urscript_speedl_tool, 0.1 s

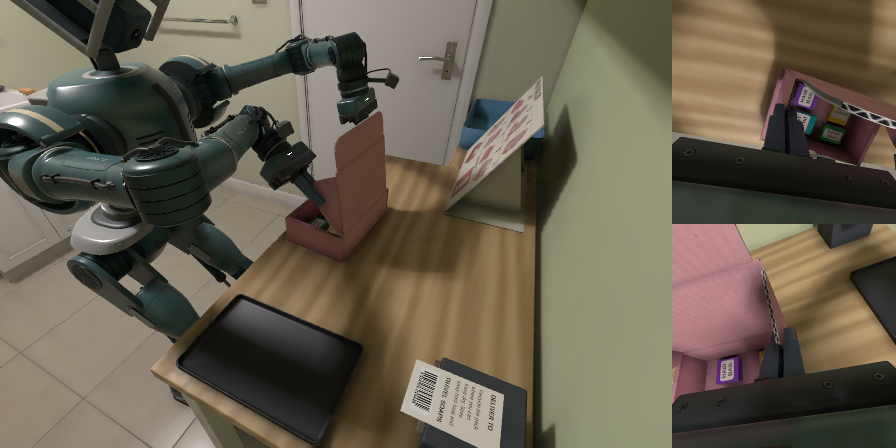R -37 365 563, 68 59 -44, -55 1 -84, 2. L 68 329 738, 23 97 -12, -45 0 -89, 2. Base. Camera 509, -1 61 79, 100 2 0

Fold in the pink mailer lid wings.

speedl(in_tool([-0.070, 0.003, -0.015, 0.03, 0.73, -0.02]), a=5) # right
rq_move(255) # right
speedl(in_tool([-0.086, -0.005, 0.023, -0.07, 0.73, -0.01]), a=5) # left
rq_move(255) # left
set_base([0.000, 0.000, 0.00])
